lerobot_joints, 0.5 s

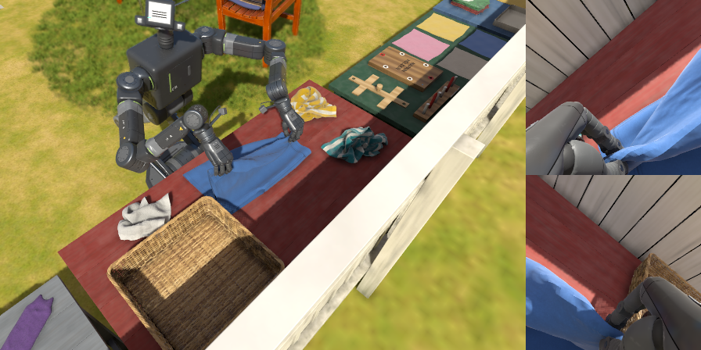R joints 82 42 -42 100 50 -101 43, 590 -262 958, 1 0 -100, 99 -12 1, 1, tips 15 33 124, 21 49 125, 8 50 126, -13 48 122, -28 49 109. L joints 97 28 -83 84 58 -72 53, 648 90 862, 0 0 -100, -99 12 0, 1, tips 16 -34 125, 22 -50 126, 8 -51 126, -13 -48 122, -28 -49 109. Torso joints 174. Base. Camera 1168 -827 1951, -36 50 -79, 80 60 2
{"right_j1.pos": 81.7, "right_j2.pos": 42.5, "right_j3.pos": -42.2, "right_j4.pos": 100.1, "right_j5.pos": 49.8, "right_j6.pos": -101.1, "right_j7.pos": 42.6, "right_grip.pos": 1, "right_thumb_x.pos": 14.7, "right_thumb_y.pos": 33.1, "right_thumb_z.pos": 124.3, "right_index_x.pos": 21.3, "right_index_y.pos": 48.6, "right_index_z.pos": 125.1, "right_middle_x.pos": 8.4, "right_middle_y.pos": 50.0, "right_middle_z.pos": 125.6, "right_ring_x.pos": -12.8, "right_ring_y.pos": 48.2, "right_ring_z.pos": 122.1, "right_little_x.pos": -28.0, "right_little_y.pos": 48.6, "right_little_z.pos": 109.4, "left_j1.pos": 97.2, "left_j2.pos": 27.7, "left_j3.pos": -82.8, "left_j4.pos": 84.4, "left_j5.pos": 57.9, "left_j6.pos": -71.8, "left_j7.pos": 52.8, "left_grip.pos": 1, "left_thumb_x.pos": 16.1, "left_thumb_y.pos": -34.1, "left_thumb_z.pos": 124.8, "left_index_x.pos": 21.6, "left_index_y.pos": -49.9, "left_index_z.pos": 125.6, "left_middle_x.pos": 8.1, "left_middle_y.pos": -50.5, "left_middle_z.pos": 126.1, "left_ring_x.pos": -12.5, "left_ring_y.pos": -47.9, "left_ring_z.pos": 121.6, "left_little_x.pos": -27.6, "left_little_y.pos": -49.1, "left_little_z.pos": 109.3, "t1.pos": 173.7, "forward.pos": 0.0, "left.pos": 0.0, "turn_left.pos": 0.0}

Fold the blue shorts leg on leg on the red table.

{"right_j1.pos": 73.3, "right_j2.pos": 48.3, "right_j3.pos": -40.1, "right_j4.pos": 114.7, "right_j5.pos": 50.8, "right_j6.pos": -102.4, "right_j7.pos": 50.1, "right_grip.pos": 0, "right_thumb_x.pos": 20.1, "right_thumb_y.pos": 70.3, "right_thumb_z.pos": 105.9, "right_index_x.pos": 18.3, "right_index_y.pos": 28.3, "right_index_z.pos": 114.9, "right_middle_x.pos": 5.3, "right_middle_y.pos": 38.9, "right_middle_z.pos": 119.5, "right_ring_x.pos": -12.4, "right_ring_y.pos": 47.4, "right_ring_z.pos": 121.6, "right_little_x.pos": -27.9, "right_little_y.pos": 49.4, "right_little_z.pos": 109.4, "left_j1.pos": 95.8, "left_j2.pos": 29.3, "left_j3.pos": -83.3, "left_j4.pos": 87.7, "left_j5.pos": 56.4, "left_j6.pos": -71.8, "left_j7.pos": 54.9, "left_grip.pos": 0, "left_thumb_x.pos": 20.3, "left_thumb_y.pos": -73.0, "left_thumb_z.pos": 105.2, "left_index_x.pos": 18.6, "left_index_y.pos": -29.8, "left_index_z.pos": 115.3, "left_middle_x.pos": 5.2, "left_middle_y.pos": -38.7, "left_middle_z.pos": 119.6, "left_ring_x.pos": -12.4, "left_ring_y.pos": -47.6, "left_ring_z.pos": 121.2, "left_little_x.pos": -27.5, "left_little_y.pos": -49.4, "left_little_z.pos": 109.2, "t1.pos": 173.7, "forward.pos": 0.1, "left.pos": 0.0, "turn_left.pos": 0.0}
